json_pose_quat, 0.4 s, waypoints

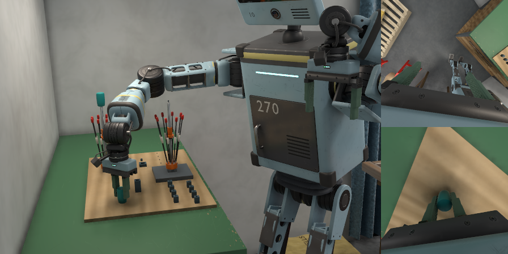R 538 -298 43, 0 0 -100, 27 -96 0, 30. L 322 333 377, 0 0 -100, 0 -100 0, 110. Base. Camera 1262 924 625, -62 -74 -25, -76 65 -4
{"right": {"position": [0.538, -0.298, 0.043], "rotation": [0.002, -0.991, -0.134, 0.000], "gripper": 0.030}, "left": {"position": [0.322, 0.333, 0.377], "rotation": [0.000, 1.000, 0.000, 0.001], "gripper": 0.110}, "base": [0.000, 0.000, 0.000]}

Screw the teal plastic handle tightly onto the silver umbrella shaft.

{"right": {"position": [0.462, -0.321, 0.174], "rotation": [0.001, -0.988, -0.156, 0.003], "gripper": 0.018}}
